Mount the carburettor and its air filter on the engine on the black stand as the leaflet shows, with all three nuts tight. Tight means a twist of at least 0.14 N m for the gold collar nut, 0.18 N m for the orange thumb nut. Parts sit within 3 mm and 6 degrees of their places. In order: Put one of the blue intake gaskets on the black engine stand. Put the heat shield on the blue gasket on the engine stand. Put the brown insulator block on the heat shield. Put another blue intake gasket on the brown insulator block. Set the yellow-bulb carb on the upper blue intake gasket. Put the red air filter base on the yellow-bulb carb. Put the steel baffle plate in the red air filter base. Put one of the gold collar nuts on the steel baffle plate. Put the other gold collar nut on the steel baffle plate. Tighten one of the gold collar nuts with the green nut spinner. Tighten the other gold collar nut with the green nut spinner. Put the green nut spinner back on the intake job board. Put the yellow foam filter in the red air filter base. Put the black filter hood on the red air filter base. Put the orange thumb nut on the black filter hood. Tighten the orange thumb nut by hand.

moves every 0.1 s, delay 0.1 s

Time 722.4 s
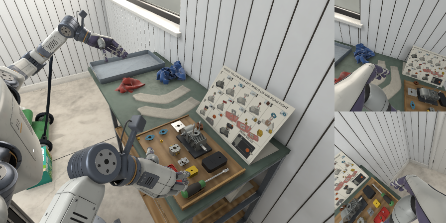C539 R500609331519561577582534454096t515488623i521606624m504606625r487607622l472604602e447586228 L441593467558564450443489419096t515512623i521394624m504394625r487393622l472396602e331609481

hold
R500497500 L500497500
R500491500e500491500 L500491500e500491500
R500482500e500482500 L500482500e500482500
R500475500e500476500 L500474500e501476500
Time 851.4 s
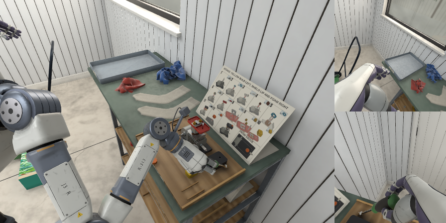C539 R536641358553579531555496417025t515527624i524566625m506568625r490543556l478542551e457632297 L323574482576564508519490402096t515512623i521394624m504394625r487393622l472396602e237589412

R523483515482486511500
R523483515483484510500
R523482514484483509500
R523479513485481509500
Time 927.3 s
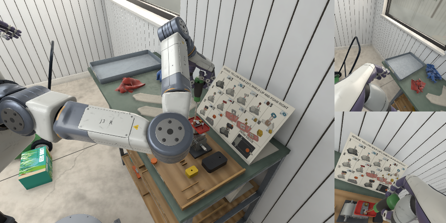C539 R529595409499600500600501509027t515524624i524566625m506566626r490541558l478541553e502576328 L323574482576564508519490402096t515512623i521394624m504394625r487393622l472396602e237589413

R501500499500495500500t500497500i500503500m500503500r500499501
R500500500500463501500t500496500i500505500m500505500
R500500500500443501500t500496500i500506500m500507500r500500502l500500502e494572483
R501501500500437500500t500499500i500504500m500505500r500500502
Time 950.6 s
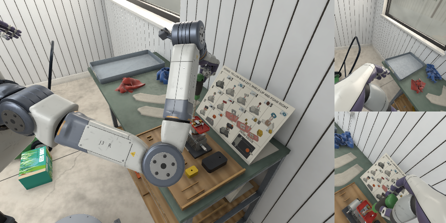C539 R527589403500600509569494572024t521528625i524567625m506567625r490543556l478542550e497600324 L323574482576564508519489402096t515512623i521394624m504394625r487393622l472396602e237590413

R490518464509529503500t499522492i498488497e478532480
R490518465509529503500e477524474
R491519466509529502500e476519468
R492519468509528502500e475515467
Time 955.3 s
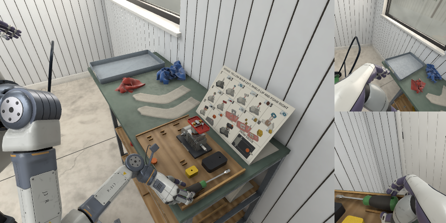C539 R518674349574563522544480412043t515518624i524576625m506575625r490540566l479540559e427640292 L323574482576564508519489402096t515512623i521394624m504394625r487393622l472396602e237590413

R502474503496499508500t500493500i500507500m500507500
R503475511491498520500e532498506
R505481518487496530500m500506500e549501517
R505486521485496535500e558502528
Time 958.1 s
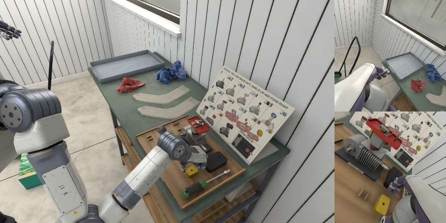C539 R524666371500600500587500550057t515511624i524583625m506583625r490540566l479540559e446643305 L323574482576564508519490402096t515512623i521394624m504394625r487393622l472396602e237590413

hold
R501503500
R501507500500499500500
R502512500
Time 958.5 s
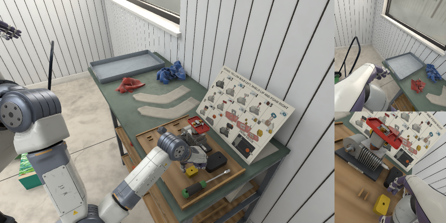C539 R524667371500600500587500550057t515511624i524583625m506583625r490540566l479540559e446644305 L323574482576564508519490402096t515512623i521394624m504394625r487393622l472396602e237590413

R501514500
R501513500501500500500
R500511500
R500509500
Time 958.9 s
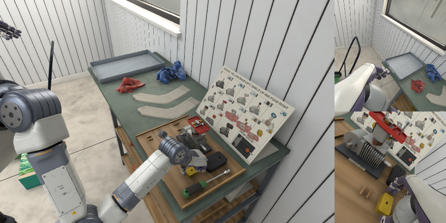C539 R525672371500600500586500551057t515511624i524583625m506583625r490540566l479540559e445644305 L323574482576564508519489402096t515512623i521394624m504394625r487393622l472396602e237590413

hold
hold
hold
Rt500507500i500495500m500491500
R500500500m500490500
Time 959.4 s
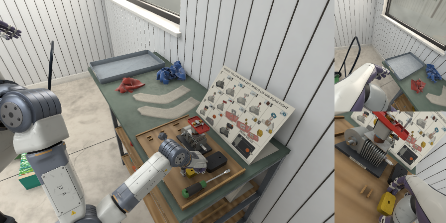C539 R525674371500600500586500551057t515511624i524583625m506583625r490540566l479540559e444645305 L323574482576564508519490402096t515512623i521394624m504394625r487393622l472396602e237590413

Ri500495500m500495500
Rt500499500i500495500
Rt499500500i500499500m500499500
Rt500505499i500499499m500497499r500500499l500500499
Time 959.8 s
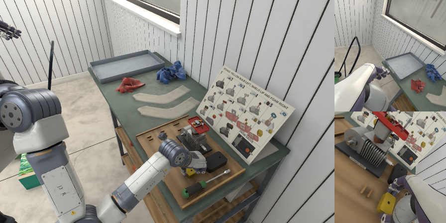C539 R525674371500600500586500551045t516516625i524577626m506576625r490540566l479540559e444645305 L323574482576564508519490402096t515512623i521394624m504394625r487393622l472396602e237590413

Rt500510499i500497499m500495499r500500497l500500497
Rt501512499i500496500m500494499
Rt500510499r500500497l501500497
Rt500511498i499494499m500492498r500500497
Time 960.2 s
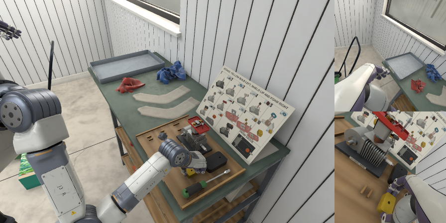C539 R525674371500600500586500551042t515518624i524576625m506575625r490540564l479540557e444645305 L323574482576564508519490402096t515512623i521394624m504394625r487393622l472396602e237590413

Ri499493499m500492498r500500497l501501498
Rt500511498r500500497l500500498
hold
Rm500494499r500501497l500500498
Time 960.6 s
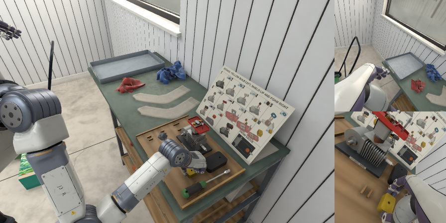C539 R525674371500600500586500551038t515520624i523573625m506573625r490540560l479540554e444645305 L323574482576564508519490402096t515512623i521394624m504394625r487393622l472396602e237590413

R500494500
R500486500
R500473500t501508499i500497500r500501499l500501499
R500462500t501506499m500497499
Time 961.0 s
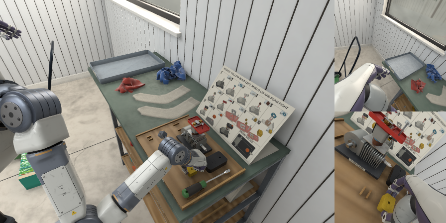C539 R525670371500600500586500551036t515521624i523572625m506572625r490541557l479540552e445644305 L323574482576564508519490402096t515512623i521394624m504394625r487393622l472396602e237590413

R501452502t500504500i500499500r499501499
R502447504t500503500m500498500r499501500
R505448513t500501500i500500499m500499500r500501501l500500501
R508452523i500501500r500500503l500499502
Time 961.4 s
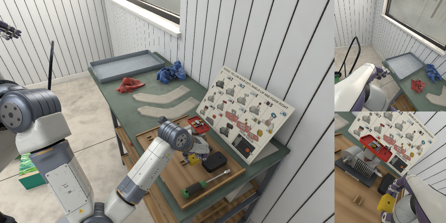C539 R525652372500600501586499551037t515520624i523572625m506572625r490542557l478541552e452641305 L323574482576564508519490402096t515512623i521394624m504394625r487393622l472396602e237590413

R513457533t500501500m500499500r500499503l501499503
R515463540r500499503l501499503
R516466543500501501500t500503500i500499500
R516467543t500505499i500498500m500496499
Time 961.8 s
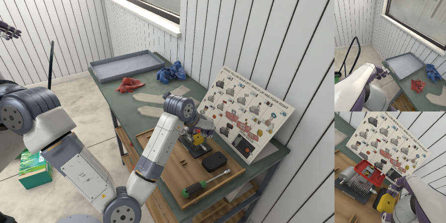C539 R529637383500600500586500551039t515519625i524574625m506572626r490541560l479540555e469635313 L323574482576564508519490402096t515512623i521394624m504394625r487393622l472396602e237590413

R516472541500501500500
R514480538t500504499m500497499
R509494526
R504508512m500497499
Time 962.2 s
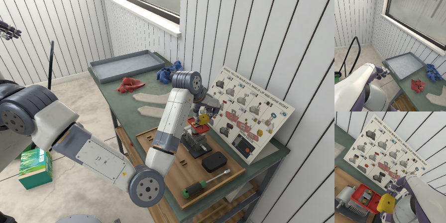C539 R536626401499600500587501550039t515519624i524573626m506572626r490541561l479540556e484624326 L323574482576564508519490402096t515512623i521394624m504394625r487393622l472396602e237590413

R501513502t500505500i500498500m500496499
R500510499t500506500e496503495
R500504500r500500499l500500499
Rt500505499m500497499
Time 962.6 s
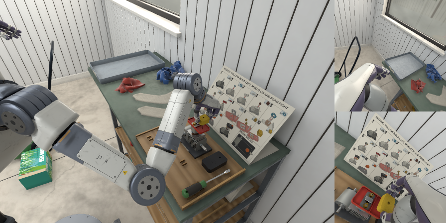C539 R537629402499600500587500550038t515519625i524573626m506572625r490541561l479540556e484624327 L323574482576564508519490402096t515512623i521394624m504394625r487393622l472396602e237590413

R500501500t500503499i500499499
Rm500498499r500500501l500500501
Rt500503500r500500502
Rt500506499m500497499
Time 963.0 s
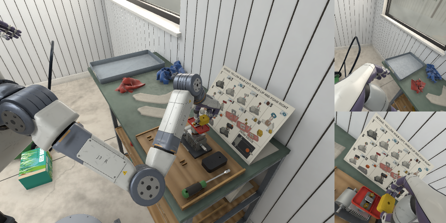C539 R537630402500600500587500550038t515519624i524573625m507572625r490541561l478540555e484624326 L323574482576564508519489402096t515512623i521394624m504394625r487393622l472396602e237589412

Rt500510499i500497500m499495499r500500499l501500500
R500502501499500499500t501511499i499496500m499494499r500500497l501501498
R501504501499501499500
R501504500499501499500t500507499i500497500m500495499r500501497l500501498
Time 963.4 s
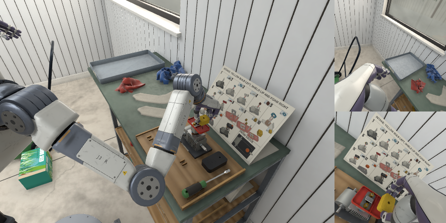C539 R537630402500600500587500550037t516520625i523573625m506572625r490541560l479540554e484624326 L323574482576564508519489402096t515512623i521394624m504394625r487393622l472396602e237589412

R501504500t500505499i500498500m500497499l500501498
R500504500t500503499r500501499l500500499
R500504500i500499499m500498499r500500501l500499501
Rt499502500r500499503l500499502
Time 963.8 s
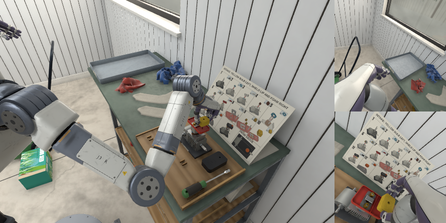C539 R537632402501600499587500549037t516520624i523572626m506571625r490542558l478541553e484624326 L323574482576564508519490402096t515512623i521394624m504394625r487393622l472396602e237589412

R500501500i501500500r500499503l501499503
Rt500503500r500499503
Rt500504499i500499500
Ri499499500
